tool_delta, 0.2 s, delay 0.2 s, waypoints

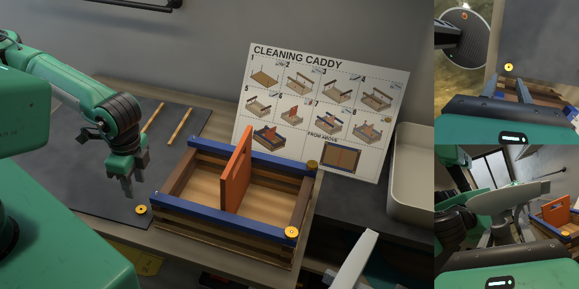R 132 505 262, -83 1 55, 55 17 82, 51. L -204 701 638, 0 100 -1, 30 1 95, 42. Base. Camera 818, -1 67 74, 100 2 0

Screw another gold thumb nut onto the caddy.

R500500500500500500495 L500501518500500500500
